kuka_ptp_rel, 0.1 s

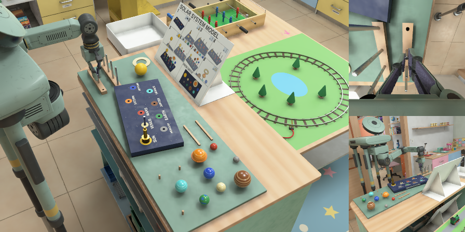R joints -97 100 81 115 77 94 82, 565 273 71, 0 0 -100, -98 19 0, 6. Torso joints 580. Base. Camera -17 -914 1029, 48 55 -69, 75 -66 0

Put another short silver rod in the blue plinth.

PTP_REL {A1 0.00, A2 0.42, A3 -0.64, A4 -0.25, A5 -0.63, A6 0.43, A7 0.09}
GRIP(0.0)
